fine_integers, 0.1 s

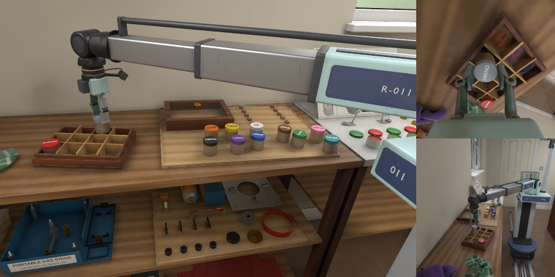R 764 -597 99, 0 0 -100, -52 86 1, 44. Base. Camera 641 278 487, -23 -84 -49, -97 24 4
76362,-59697,9882,8417,-30246,-78,4448,0,0,0

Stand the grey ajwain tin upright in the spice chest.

76329,-59655,6855,8415,-30254,-54,3467,0,1,0
